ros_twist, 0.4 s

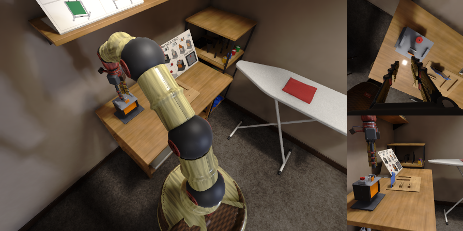R 713 -35 252, 0 0 -100, 62 -78 0, 38. Camera 35 144 945, 43 -37 -82, -65 -76 0

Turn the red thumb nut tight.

finished: true
